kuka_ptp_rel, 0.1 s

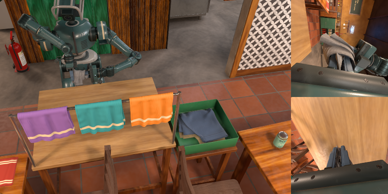R joints 145 10 -132 108 -61 51 165, 450 -42 1037, 35 0 -94, -94 0 -35, 11. L joints 54 44 -57 105 -37 40 10, 445 6 1051, 0 -100 0, -14 0 99, 11. Torso joints 352. Base. Camera 1953 112 2242, -70 17 -69, 22 98 1

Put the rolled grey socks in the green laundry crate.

R: GRIP(6.0)
L: PTP_REL {A1 -0.06, A2 0.11, A3 0.09, A4 0.02, A5 0.07, A6 0.10, A7 -0.04}
L: GRIP(11.7)
